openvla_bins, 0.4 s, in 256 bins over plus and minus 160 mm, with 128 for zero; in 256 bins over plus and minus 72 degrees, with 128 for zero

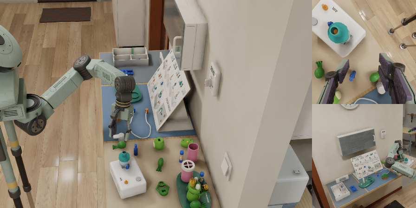R -160 135 1704, -13 89 43, -90 -29 33, 58. Base. Camera 1333, 4 -79 -62

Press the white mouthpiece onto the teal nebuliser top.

122 123 158 121 79 90 124 128 128 128
